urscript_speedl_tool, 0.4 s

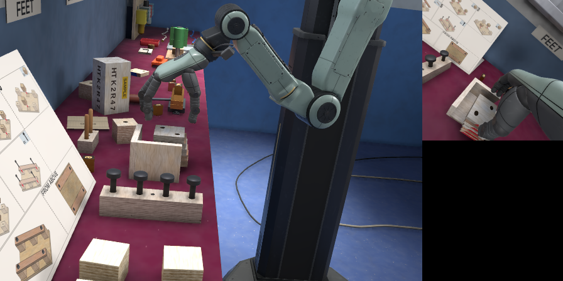R -61 338 1046, 0 100 0, -100 0 -5, 85, tips 19 4 149, 27 108 150, 5 108 150, -16 109 146. Base. Camera 478, 4 35 94, 99 -11 0

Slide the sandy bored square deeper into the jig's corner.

speedl(in_tool([-0.002, -0.002, -0.008, 0.00, 0.01, 0.03]), a=5)
rq_move(70)
set_thumb([0.000, 0.005, 0.000])
set_index([0.000, -0.004, 0.000])
set_middle([0.000, -0.003, 0.000])
set_ring([0.000, -0.002, 0.000])
set_base([0.000, 0.000, 0.000])
